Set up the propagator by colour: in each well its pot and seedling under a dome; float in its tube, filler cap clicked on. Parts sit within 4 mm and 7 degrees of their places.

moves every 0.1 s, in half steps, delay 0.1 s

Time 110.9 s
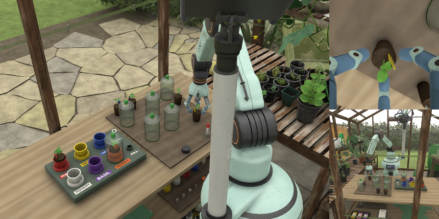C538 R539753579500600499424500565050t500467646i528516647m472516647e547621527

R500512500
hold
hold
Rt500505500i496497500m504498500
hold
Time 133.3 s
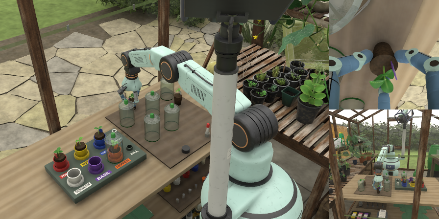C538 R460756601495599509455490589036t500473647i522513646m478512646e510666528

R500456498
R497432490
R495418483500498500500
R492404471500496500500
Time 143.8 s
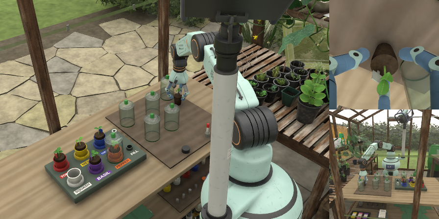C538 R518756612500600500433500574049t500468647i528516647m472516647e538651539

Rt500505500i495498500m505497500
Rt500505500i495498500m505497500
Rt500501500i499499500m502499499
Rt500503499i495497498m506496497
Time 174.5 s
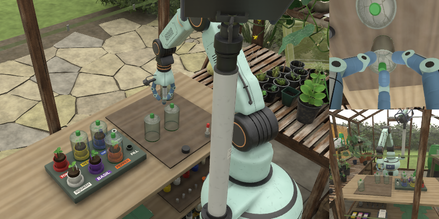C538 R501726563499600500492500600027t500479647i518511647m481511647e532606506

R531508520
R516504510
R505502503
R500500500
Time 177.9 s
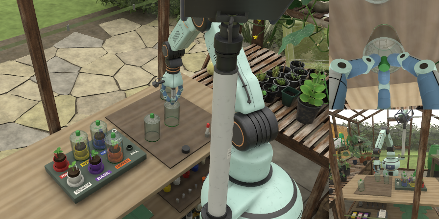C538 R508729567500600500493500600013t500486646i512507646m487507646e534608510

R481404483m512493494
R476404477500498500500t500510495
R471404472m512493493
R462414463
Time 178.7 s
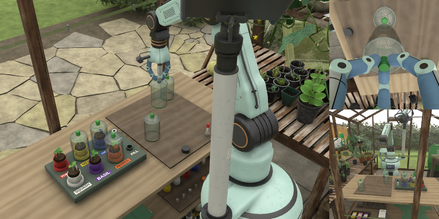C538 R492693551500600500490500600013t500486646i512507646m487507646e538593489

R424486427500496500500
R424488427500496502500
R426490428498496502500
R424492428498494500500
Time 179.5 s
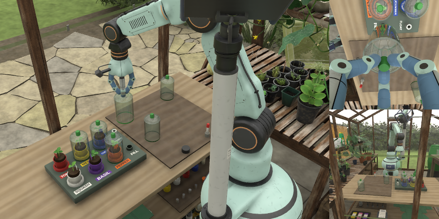C538 R458689519500600501484499599013t500486646i512507646m487507646e527593478

R424510427500496500500
R427518430500496502500
R431528434498496502500
R443534444
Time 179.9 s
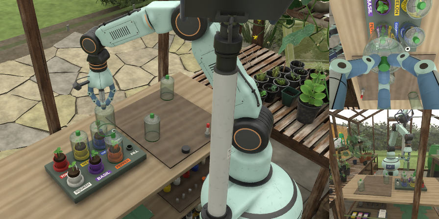C538 R442692504500600501481500598013t500486646i512507646m487507646e518597474

R453538455
R467534467500498500500
R476526475
R486518486
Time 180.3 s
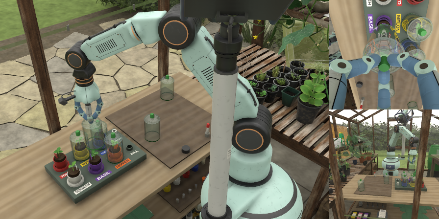C538 R433700495501600500479500598013t500486646i512507646m487507646e509602472

R493508495
hold
hold
R502512500497500505500
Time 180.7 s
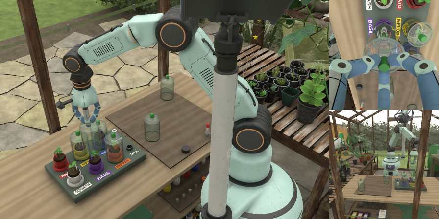C538 R431701493500600500479500598013t500486646i512507646m487507646e507604472

R502526498
R502538498498500502500
R500548500498500502500
R500558500
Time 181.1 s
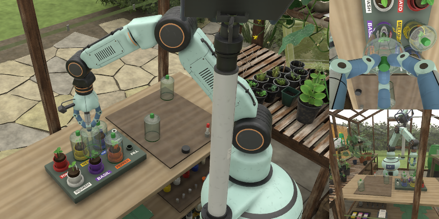C538 R431708493498600498479501598013t500486646i512507646m487507646e506604472

R500562500
R502564500
R502560500
R500552500
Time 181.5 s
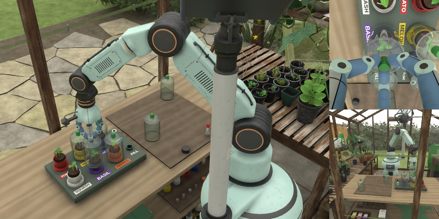C538 R431722493498600498479502598013t500486646i512507646m487507646e502609474

R500544500
R500532500
R500522500
R500510500
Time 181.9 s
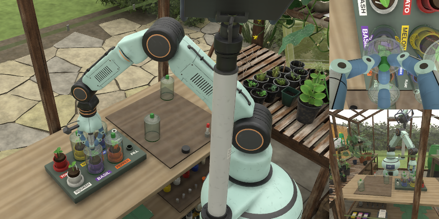C538 R431730493498600498479502598013t500486646i512507646m487507646e498613475

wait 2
R500504500t500505498i494496497m506496497
Rt500499500i499500500m501500500
Rt500498500i502501500m498501500
Rt500496500i504502500m497502500
Rt500496500i504502500m496502500
hold
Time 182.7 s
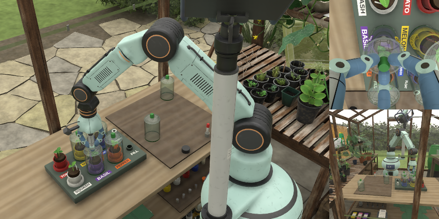C538 R431731493497600498479501598017t500484646i514508646m486508645e497614475

Ri503502501m497502501
Rm497502501
Rt500498500i503502501m497502501
Rt500498500
Ri503502501m497502501
Rt500500501i503502501
Rt500501500m496502501
R500494500m496502502
R500476500
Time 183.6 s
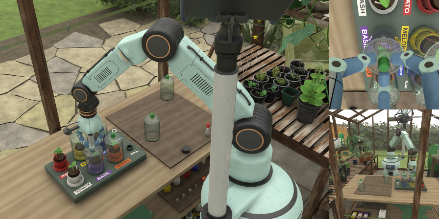C538 R431731493497600498479501598024t500480646i516509646m483510645e497614475

R505452503m500500501
R512434510t500499500m502499500
R529442530t500498501
R550470553
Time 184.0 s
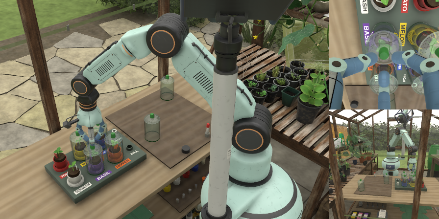C538 R432721494497600498479501598026t500480646i518511646m481511647e502609475

R565490569502500498500
R572498574
R572502574
R570506572
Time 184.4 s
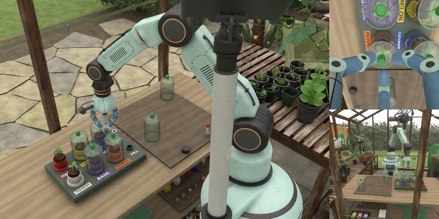C538 R446717508498600499479501598027t500479647i518511646m482510646e511603480

R570510572502500498500m499500500
R570516572
R570518572
R569520570502500498500
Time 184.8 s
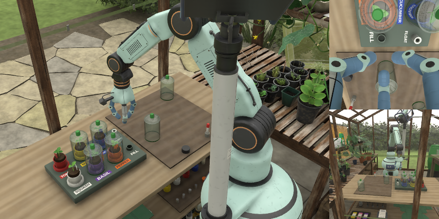C538 R461720524498600499479501598027t500479647i518511646m481510646e517602486

R567522569
R562522565
R555518558
R550516551
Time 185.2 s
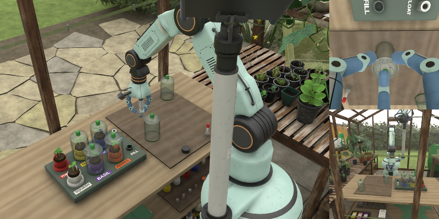C538 R476724539499600499479501598027t500479647i518511646m481510646e522603494

R539512541502500498500
R527510530
R519506519
hold
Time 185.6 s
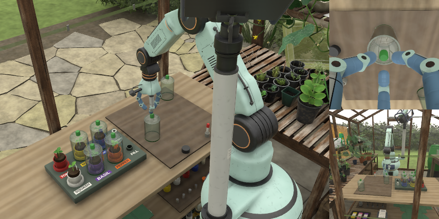C538 R485727548500600500479500598027t500479647i518511646m481510646e525605500

hold
hold
hold
R500514500
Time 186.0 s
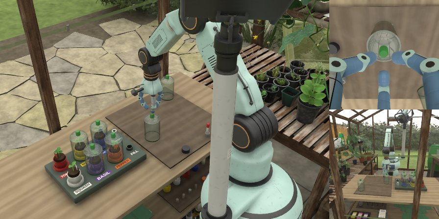C538 R486727549500600500479500598027t500479647i518511646m481510646e525605500

R502528498
R502534498
R500534500
R500530500
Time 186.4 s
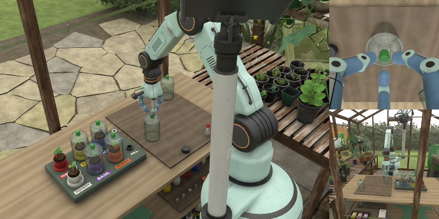C538 R486732549500600500479500598027t500479647i518511646m481510646e523607502

R500522500
R500512500
hold
hold
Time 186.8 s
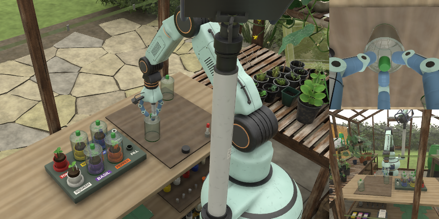C538 R486737549500600500479500598027t500479647i518511646m481510646e522609504

hold
Rt500505500i496498500m504498500
hold
Rt500505500i496497500m504498500
Rt500504500i496497500m504498500
Rt500502499i498498499m503499499
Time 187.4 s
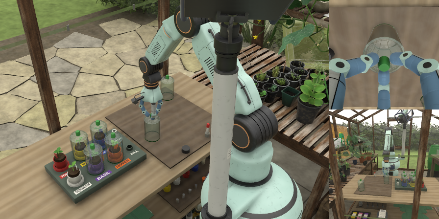C538 R486737549500600500479500598019t500483647i515509647m484509647e522609504

Rt500506497i493496496m507496496
Rt500510495i488494493m512493493
Rt500511495i487493493m513493493
hold
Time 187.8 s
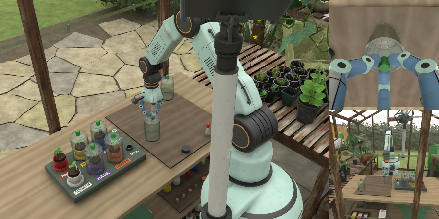C538 R486737549500600500479500598014t500486646i513507646m487507646e522609504

Rt500509496
hold
hold
R500480498
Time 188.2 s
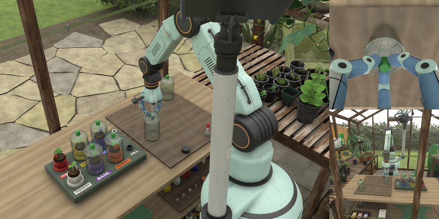C538 R486737549500600500479500598013t500486646i513507646m487507646e522609504

R497458496
R488438488
R477428479
R462424465
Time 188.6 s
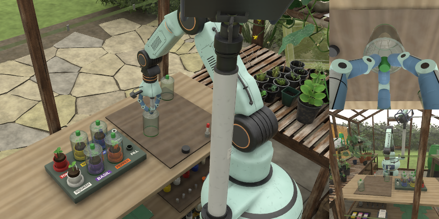C538 R485727547500600500479500598013t500486646i513507646m487507646e524605500

R452426451
R447426445
R447428445
R446428448
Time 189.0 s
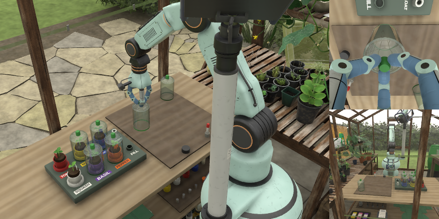C538 R474710536500600500479500598013t500486646i513507646m487507646e526598490

R446430448
R445428446
R445434446
R440446440
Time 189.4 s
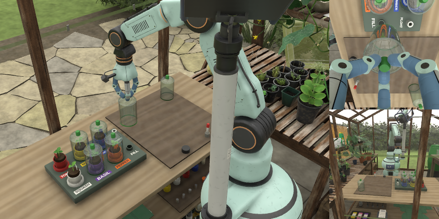C538 R462695524500600500479500598013t500486646i513507646m487507646e526594481

R433460433
R428482428
R426502426
R426510428
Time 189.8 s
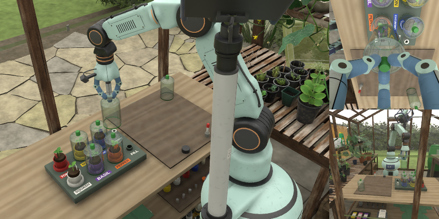C538 R447688510500600500479500598013t500486646i513507646m487507646e522595476

R426514426
R428514426
R428516426
R431522430
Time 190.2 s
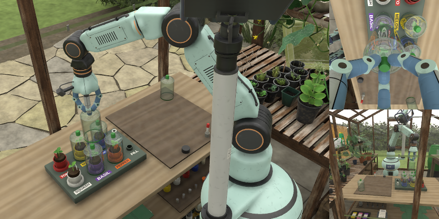C538 R431691494500600500479500598013t500486646i513507646m487507646e511600471

R438530439
R450536449
R460538460
R471532472
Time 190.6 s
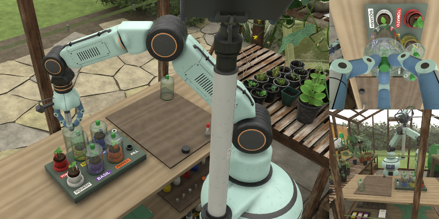C538 R418698481500600500479500598013t500486646i513507646m487507646e500608467

R481524481
R490510489
R497504496
hold
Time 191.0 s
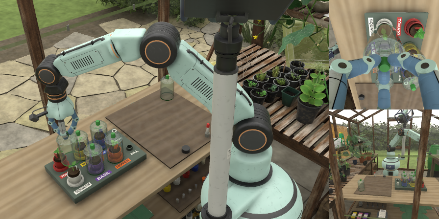C538 R414702477500600500479500598013t500486646i513507646m487507646e496613465

hold
R498512498498500502500
R497526496
R500538498498500502500
R500546498
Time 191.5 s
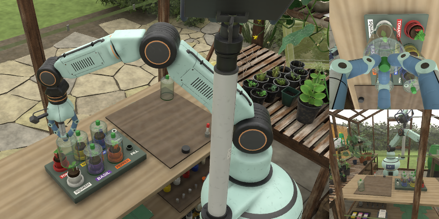C538 R414705477499600499479501598013t500486646i513507646m487507646e495613465

R500556500
R500562500
R500562500
R500558500
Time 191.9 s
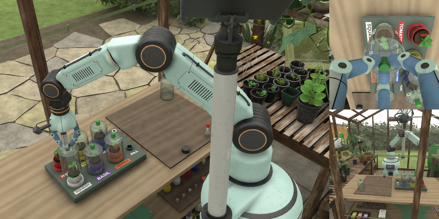C538 R414717477498600499479501598013t500486646i513507646m487507646e492617466

R500550500
R500544500
R500532500
R500522500
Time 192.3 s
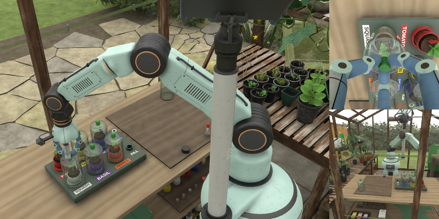C538 R414728477498600499479501598013t500486646i513507646m487507646e489622467

R502510500
hold
hold
Rt500507497i491494496m509494496
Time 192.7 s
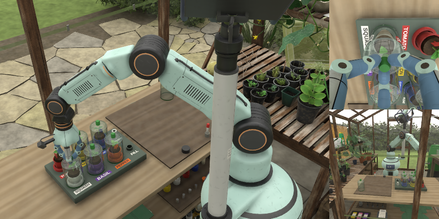C538 R414731477498600499479501598013t500487646i513507646m487507646e488623467

Rt500502499i497498499m503498499
Rt500499500i501500500m499501500
Rt500497500i503502500m497502500
Rt500496500i504502500m496502500
Rt500496500i503502500
hold
Rt500497500i502501500m497502500
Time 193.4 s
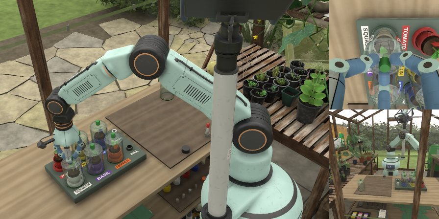C538 R414731477498600499479501598020t500483646i515509646m484509645e488623467

Rt500499500i503501500m497502501
hold
Ri502501501m497501501
hold
Ri501501501
R500500500m497501502
R500482500
R500460502
